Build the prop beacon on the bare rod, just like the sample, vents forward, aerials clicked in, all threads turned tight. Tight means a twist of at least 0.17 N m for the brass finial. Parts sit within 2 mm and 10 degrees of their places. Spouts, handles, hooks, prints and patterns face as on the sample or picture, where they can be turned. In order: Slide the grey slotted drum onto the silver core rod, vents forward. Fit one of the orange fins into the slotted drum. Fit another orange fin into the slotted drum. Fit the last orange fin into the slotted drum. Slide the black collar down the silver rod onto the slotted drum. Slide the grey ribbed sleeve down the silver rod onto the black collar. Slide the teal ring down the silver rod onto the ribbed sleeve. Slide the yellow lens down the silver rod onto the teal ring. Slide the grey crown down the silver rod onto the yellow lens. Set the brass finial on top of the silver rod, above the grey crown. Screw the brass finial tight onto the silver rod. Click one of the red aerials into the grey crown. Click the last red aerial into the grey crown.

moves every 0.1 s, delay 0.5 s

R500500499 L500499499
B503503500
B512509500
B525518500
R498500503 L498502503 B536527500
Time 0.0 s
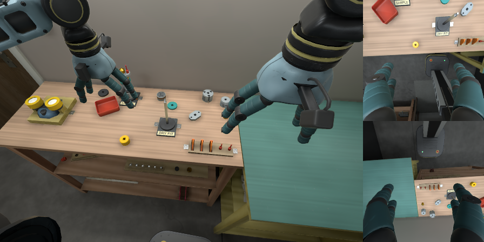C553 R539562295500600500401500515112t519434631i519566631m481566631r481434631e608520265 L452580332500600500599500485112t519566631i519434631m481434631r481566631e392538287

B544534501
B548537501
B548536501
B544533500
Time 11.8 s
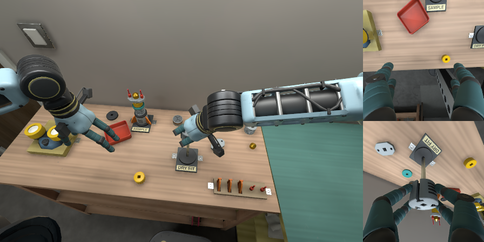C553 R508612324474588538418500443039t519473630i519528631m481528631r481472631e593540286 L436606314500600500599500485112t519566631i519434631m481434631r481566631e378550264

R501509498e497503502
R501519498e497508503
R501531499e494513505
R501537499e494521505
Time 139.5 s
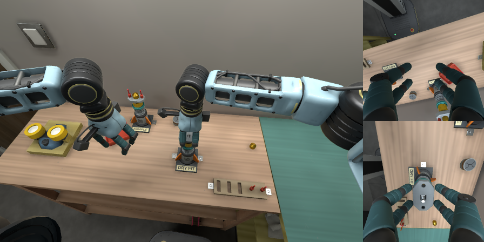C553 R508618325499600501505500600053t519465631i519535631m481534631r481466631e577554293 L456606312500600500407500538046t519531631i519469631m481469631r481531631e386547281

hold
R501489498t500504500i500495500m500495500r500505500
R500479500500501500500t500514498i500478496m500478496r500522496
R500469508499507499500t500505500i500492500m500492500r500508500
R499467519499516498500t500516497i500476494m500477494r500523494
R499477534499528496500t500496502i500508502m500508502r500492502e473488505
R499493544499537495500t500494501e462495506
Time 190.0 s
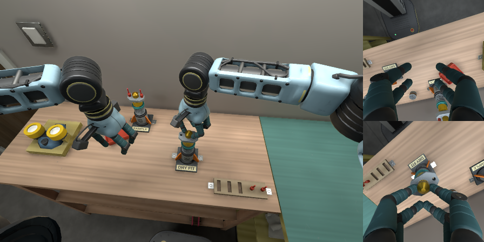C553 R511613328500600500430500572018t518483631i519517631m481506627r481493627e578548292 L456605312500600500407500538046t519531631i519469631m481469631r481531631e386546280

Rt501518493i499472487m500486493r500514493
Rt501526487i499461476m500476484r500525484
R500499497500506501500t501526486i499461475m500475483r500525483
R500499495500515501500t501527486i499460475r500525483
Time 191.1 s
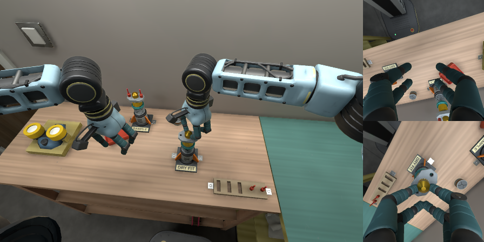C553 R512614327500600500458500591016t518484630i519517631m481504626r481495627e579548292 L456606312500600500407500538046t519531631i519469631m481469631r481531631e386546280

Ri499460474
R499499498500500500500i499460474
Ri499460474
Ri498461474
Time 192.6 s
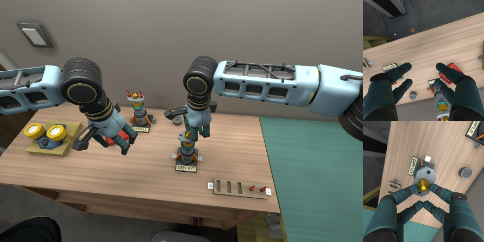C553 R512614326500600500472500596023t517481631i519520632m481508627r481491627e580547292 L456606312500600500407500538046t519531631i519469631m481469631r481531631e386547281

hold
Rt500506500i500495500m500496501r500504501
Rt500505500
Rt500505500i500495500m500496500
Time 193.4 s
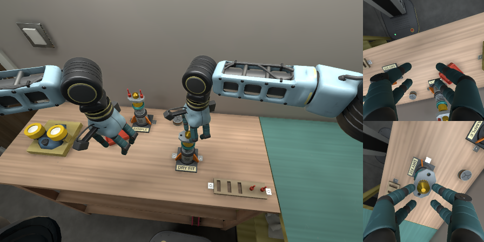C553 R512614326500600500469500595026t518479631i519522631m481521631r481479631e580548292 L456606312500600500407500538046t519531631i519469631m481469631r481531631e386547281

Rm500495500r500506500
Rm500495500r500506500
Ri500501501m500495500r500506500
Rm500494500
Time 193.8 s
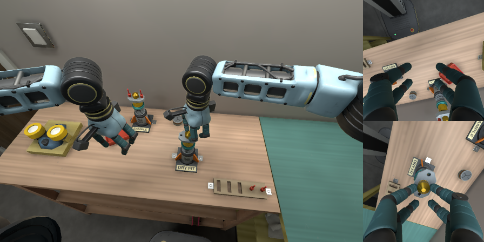C553 R512614326500600500469500595022t519481632i519519632m481514631r481486631e580548292 L456606312500600500407500538046t519531631i519469631m481469631r481531631e386546281

Rt500509497i500489497m500489495r500511494
Rt500520492i500473488m500475485r500525484
Rt500527486i500462478m500465473r500536472
R501499498500503500500t500527486i500463477m500465472r500535472
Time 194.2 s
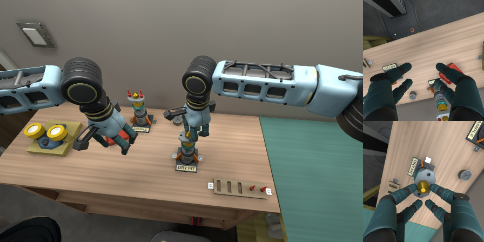C553 R512614326500600500469500595023t518480631i519520631m481509631r481493632e580548292 L456606312500600500407500538046t519531631i519469631m481469631r481531631e386546281

R501499497500512500500
R501499496500522500500t500525487m500466473
R501499495500528501500
R501499494500530501500
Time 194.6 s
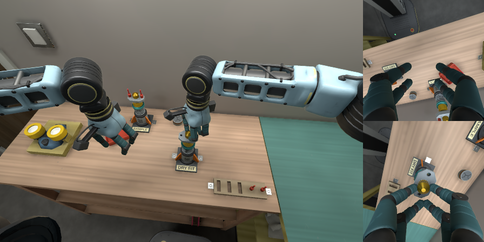C553 R512614326500600500469500595018t518483631i519517631m481505631r481495630e580548292 L456606312500600500407500538046t519531631i519469631m481469631r481531631e386547281

R501499494500530500500
R501499495500526500500e500497500
R501499496500518500500
R500499498
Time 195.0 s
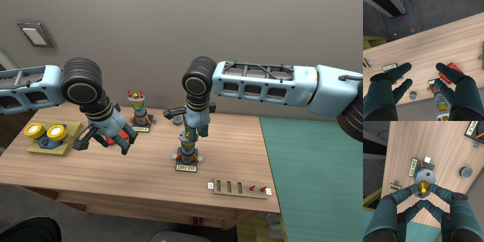C553 R512614326500600500484500599017t518484630i519517630m481505630r481496630e580548292 L456606312500600500407500538046t519531631i519469631m481469631r481531631e386547281

hold
hold
R498498499500506500500
R498498498500511500500
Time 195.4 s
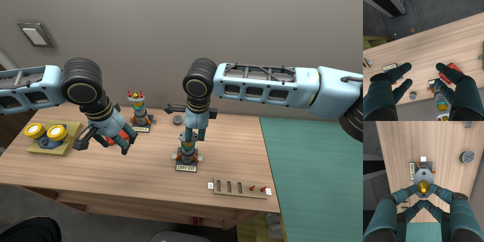C553 R512614324500600500518500598017t517484630i519517630m481505630r481496630e581548292 L456606312500600500407500538046t519531631i519469631m481469631r481531631e386547281

R498498497500516500500
R497499497500517501500
R497499498500513501500
hold
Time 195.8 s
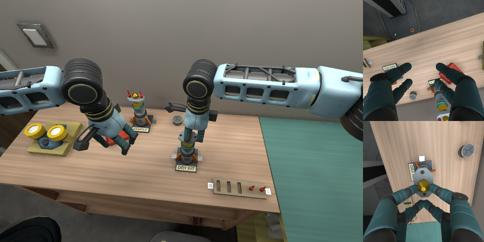C553 R512614324500600500521500598016t517484630i519517630m481505630r481496630e581548292 L456606312500600500407500538046t519531631i519469631m481469631r481531631e386547281

Ri499465478
Ri499465478
Ri499465478
Ri498465478
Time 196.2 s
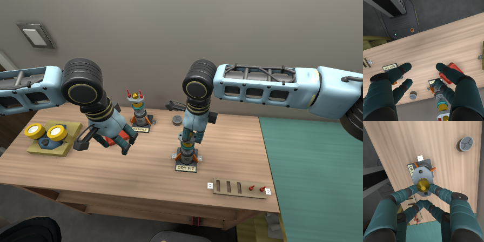C553 R512614323500600500537500593015t517484630i519516630m481505630r481496630e580548292 L456606312500600500407500538046t519531631i519469631m481469631r481531631e386547281

R499500499500500500500i498465478
Ri498465478
Ri498465478
R498499500t502524488i498465478
R500500499i498465478
Ri498465478
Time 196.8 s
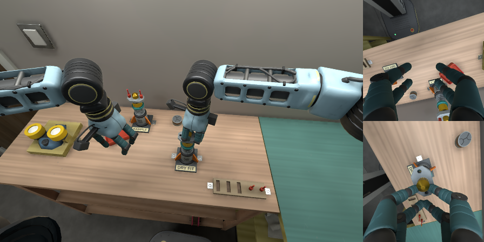C553 R513614323500600500541500591014t517485630i519515630m481505630r481496630e581548292 L456606312500600500407500538046t519531631i519469631m481469631r481531631e386547281

Rm500467473
Rr500533473
Rm500468473
R496499501500500500500t500512495i500482492m500484489r500517489
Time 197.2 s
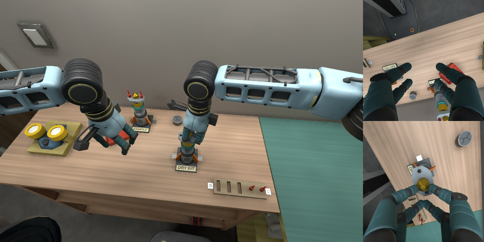C553 R513614323500600499541500591014t518485630i519515630m481505630r481496630e581548292 L456606312500600500407500538046t519531631i519469631m481469631r481531631e386547281

R494498501501502500500t499500500i500501500m500503500r500496500
R494498503501491501500t500498500i500502500m500506500r500493500
R496498506501471501500t500497500i500504500m500508501r500492501
R499499506500463500500t501492500i500508500m500516501r500484501
R500499504500472500500t501491500i500509500m500515501r500484501
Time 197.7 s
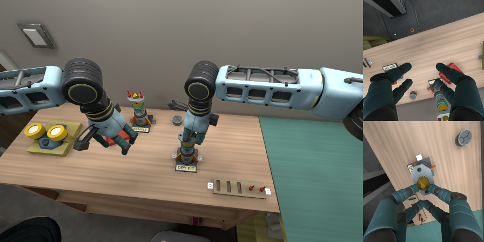C553 R513615323500600499541500591013t519485630i519514630m481506630r481496630e581548292 L456606312500600500407500538046t519531631i519469631m481469631r481531631e386547281

R501499501500486500500i500506500r500488500
R502499499t500500501i500500501m500505500r500495500
Rt500503501m500501500
hold
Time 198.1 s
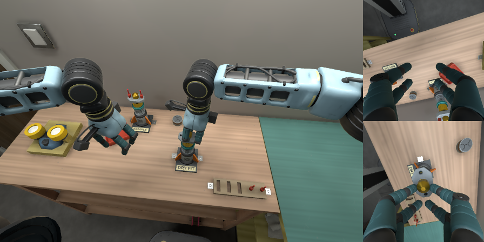C553 R512614324500600500520500598025t518479630i519520630m481515631r481486631e581548292 L456607312500600500407500538046t519531631i519469631m481469631r481531631e386547281

Rt500505500i500495500m500496500r500504500
Rt500505500i500495500
Rt500505500i500495500m500496500r500504500
Rt500505500i500495500m500495500r500505500
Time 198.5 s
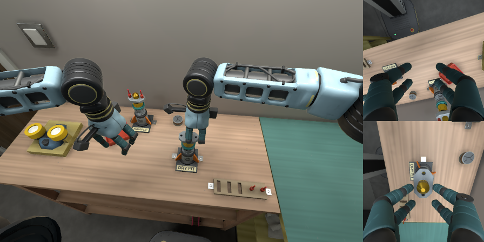C553 R513614325500600500508500600033t519475631i519525631m481525631r481475631e581549292 L456606312500600500407500538046t519531631i519469631m481469631r481531631e386547281

Rt500501500i500495500m500495500r500505500
Ri500499500m500495500r500505500
Rm500495500r500505500
Rm500495500r500505500
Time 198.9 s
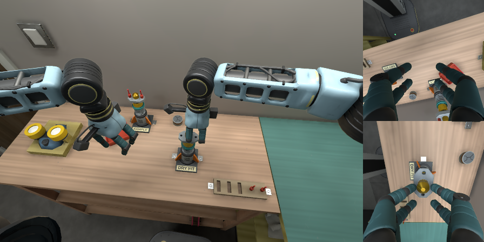C553 R513614325500600500508500600022t519481631i519519631m481521631r481479631e581549292 L456607312500600500407500538046t519531631i519469631m481469631r481531631e386547281

Rm500495500r500505500
Rm500495500r500505500
Rm500495500r500505500
Rm500495500r500505500
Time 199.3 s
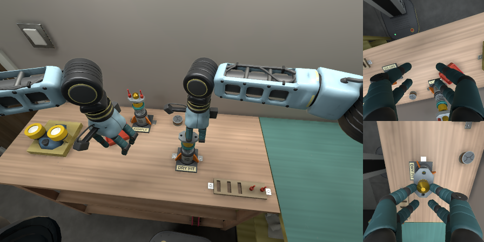C553 R513614325500600500508500600022t519480631i519519632m481516631r481485631e581549292 L456607312500600500407500538046t519531631i519469631m481469631r481531631e386547281

Rm500495500r500505500
Rt500507498i500490497m500492497r500508497
Rt500519492i500472486m500476485r500524485
Rt500529484i500458472m500463469r500536469
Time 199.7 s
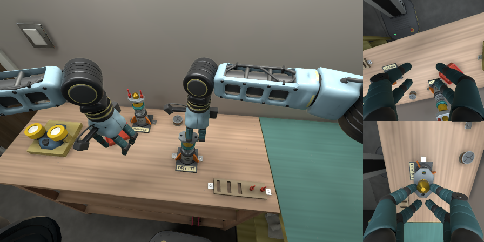C553 R513614325500600500508500600022t519481631i519519632m481510631r481490631e581549292 L456607312500600500407500538046t519531631i519469631m481469631r481531631e386547281

R500499498500502500500t500531482i500456467m500461465r500539465
R500499497500511500500i500456467
R500499496500521500500e499496500
R499499494500529500500
R499499494500530500500
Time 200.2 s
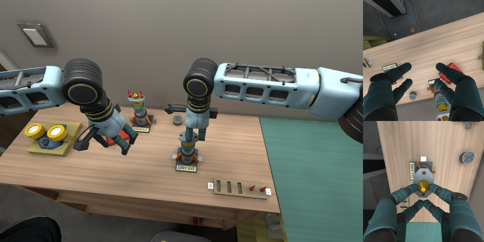C553 R513614324500600500508500600017t519483630i519517631m481505630r481495630e581549292 L456607312500600500407500538046t519531631i519469631m481469631r481531631e386547281

R499499496500522501500
hold
R498499499500505501500
hold
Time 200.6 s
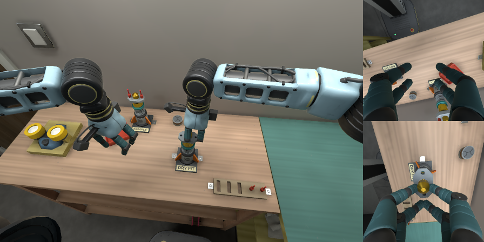C553 R512614324500600500526500597017t518484630i519516631m481505630r481496630e581548292 L456606312500600500407500538046t519531631i519469631m481469631r481531631e386547281

hold
hold
R499500499500500500500
hold
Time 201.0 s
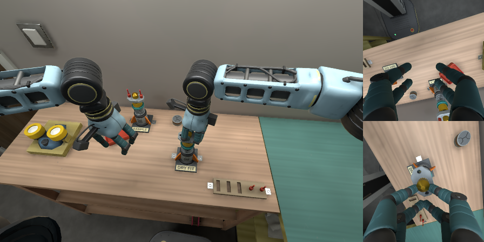C553 R512614323500600500544500590015t518484630i519515630m481505630r481496630e581548292 L456606312500600500407500538046t519531631i519469631m481469631r481531631e386547281

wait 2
R500500499
hold
Rm500463466r500537466
hold
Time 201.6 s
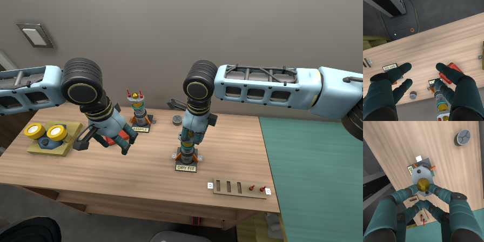C553 R513614322500600500545500590015t518484630i519515630m481505630r481496630e581548292 L456606312500600500407500538046t519531631i519469631m481469631r481531631e386547281

R500500499t501529484m500464466r500536466
Rm500465466r500535466
Rr500534466
Rm500466467
Rm500467468r500533468
R499499500t500518492i500471484m500480484r500520484
R497498501501502500500t500503499i500495498m500501499r500498499
R496498502501494500500t500498500i500502500m500509501r500491501
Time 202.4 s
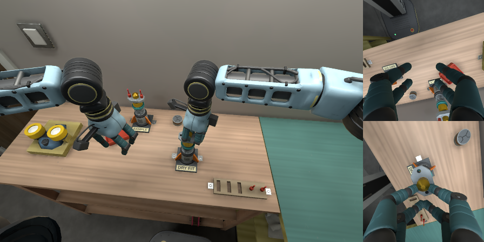C553 R513614322500600500545500589014t519485629i519515630m481504628r481495628e582548291 L456606312500600500407500538046t519531631i519469631m481469631r481531631e386547281

R497499505501473501500t500497500i500504500m500511502r500490502
R499499507500459501500t500494500i500506500m500515502r500485502
R501500505500466500500t500492500i500507500m500514502r500486502
R502499502500482500500t500494501i500505500r500489502
R502499499t500500501i500501501
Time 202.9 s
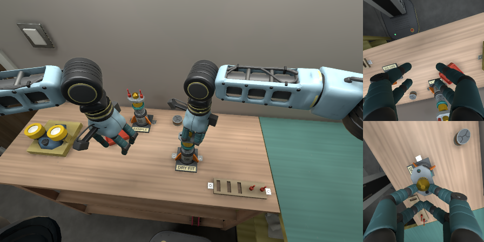C553 R512614323500600500542500591020t518482630i519518631m481509628r481491628e581547292 L456606312500600500407500538046t519531631i519469631m481469631r481531631e386547281

Ri500499500m500502501r500498501
Ri500499500
Rt500503500i500496500m500500501r500501501
Rt500505500i500495500m500497500r500503500
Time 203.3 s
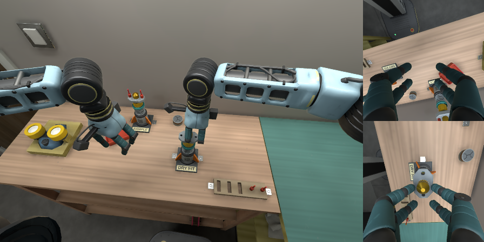C553 R513614324500600500509500600033t518474630i519524631m481523630r481477630e581548291 L456606312500600500407500538046t519531631i519469631m481469631r481531631e387547280

Rt500505500i500495500r500504500
Rt500505500i500495500m500496500r500504500
Rt500501500i500495500m500496500r500504500
Rt500499500i500500499m500496500r500504500
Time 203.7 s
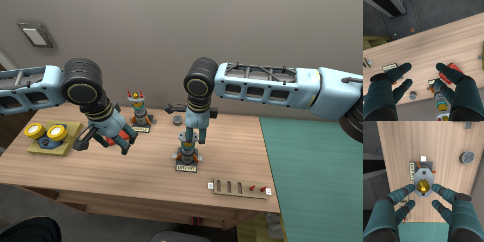C553 R513614325500600500508500600028t518478631i519522631m481525631r481475631e581549292 L456606312500600500407500538046t519531631i519469631m481469631r481531631e386547281

Ri500500499m500496500r500505500
Rm500496500r500505500
Rm500496500r500505500
Rm500496500r500505500
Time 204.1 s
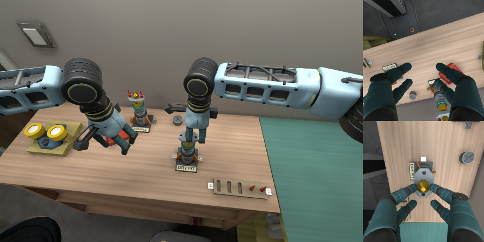C553 R513614325500600500508500600021t518481631i519519632m481521631r481480631e581549292 L456606312500600500407500538046t519531631i519469631m481469631r481531631e386547281

Ri500501500m500496500r500505500
Rm500496500r500505500
Rm500496500r500505500
Rm500496500r500505500
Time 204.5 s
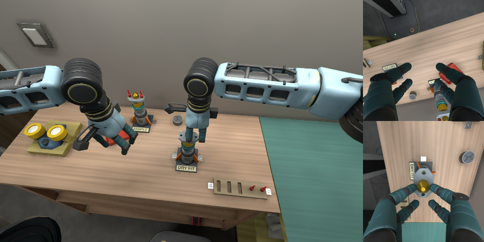C553 R513614324500600500508500600023t518480631i519519631m481516631r481485631e581549291 L456606312500600500407500538046t519531631i519469631m481469631r481531631e386547281

Rm500496500r500505500
Rm500496500r500504500
Rm500496500
Rm500495500
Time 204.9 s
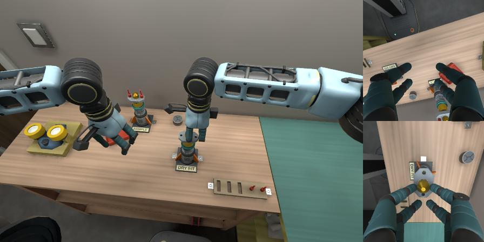C553 R513614324500600500508500600024t518480631i519520631m481512631r481490631e581549291 L456606312500600500407500538046t519531631i519469631m481469631r481531631e386547281

Rt500510497i500486496m500487494r500514493
Rt500503500i500498501m500497500r500502500
Rt500504499i500496499m500493497r500507497
Rt500516493i500477489m500476485r500524485
Rt500527486i500461476m500462470r500538469
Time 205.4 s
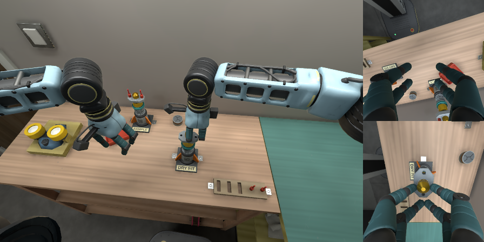C553 R513614324500600500508500600024t518480631i519520631m481508631r481494632e581549291 L456606312500600500407500538046t519531631i519469631m481469631r481531631e386547281

Rt500530482i500457469m500458462r500542461
Rm500459463r500541462
R500499498500508500500
R500499496500517500500r500541462
R499499495500524500500e499496500
R499499495500528500500
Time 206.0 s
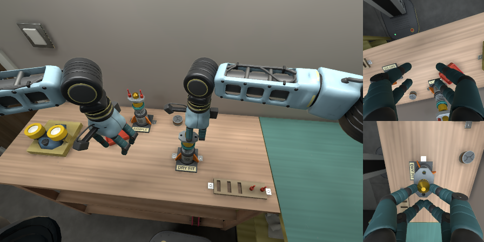C553 R513614324500600500508500600017t518484630i519517630m481505630r481496631e581549292 L456606312500600500407500538046t519531631i519469631m481469631r481531631e386547281

R498499495500529500500
R498499495500529501500
R497499497500522501500
hold
hold
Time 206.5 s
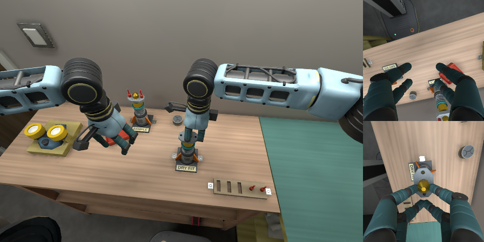C553 R512614323500600500526500596016t517484630i519517630m481505630r481496631e581548292 L456606312500600500407500538046t519531631i519469631m481469631r481531631e386547281

hold
hold
R499500500500500500500
hold
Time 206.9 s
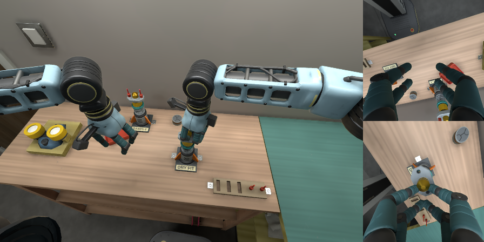C553 R512614322500600500553500585014t517485629i519515630m481505630r481496631e581547292 L456606312500600500407500538046t519531631i519469631m481469631r481531631e386546281

Rt502527485i499460470
hold
hold
R496499501i499462472
Rm500460463r500540462
